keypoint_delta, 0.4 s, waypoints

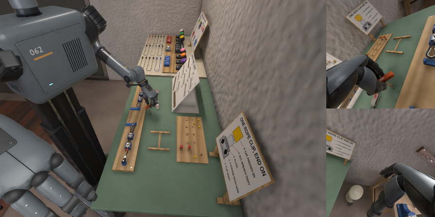R -164 262 106, 0 100 0, 88 0 -47, 96, tips 17 -13 122, 29 106 123, 6 107 125, -18 107 121. L -75 704 792, 0 100 0, -81 0 58, 12, tips 16 -30 124, 24 -58 125, 6 -59 124, -13 -40 67. Base. Camera 794, 1 68 73, 100 -2 0

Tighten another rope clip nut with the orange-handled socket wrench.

R500500500 L500500500510500493491500507t503477493i499510496m500508496r500500495 B500500500
